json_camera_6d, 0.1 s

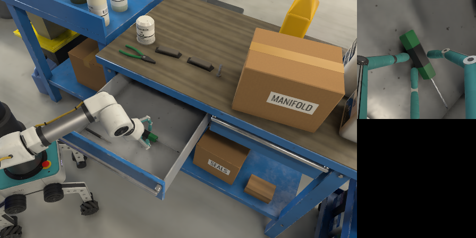R -131 70 1068, 19 21 96, 98 -8 -18, 34, tips 0 -23 197, 26 15 199, -17 5 196. Base. Camera 904, 6 -62 -78
{"arm": {"position": [-0.131, 0.070, 1.068], "rotation": [-0.039, -0.974, 0.225, 0.981, -0.081, -0.179], "gripper": 0.034, "thumb": [0.000, -0.023, 0.197], "index": [0.026, 0.015, 0.199], "middle": [-0.017, 0.005, 0.196]}, "base": [0.000, 0.000, 0.000]}

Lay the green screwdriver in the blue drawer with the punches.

{"arm": {"position": [-0.131, 0.069, 1.067], "rotation": [-0.039, -0.974, 0.225, 0.981, -0.081, -0.179], "gripper": 0.052, "thumb": [0.000, -0.033, 0.199], "index": [0.029, 0.017, 0.199], "middle": [-0.028, 0.015, 0.199]}, "base": [0.000, 0.000, 0.000]}
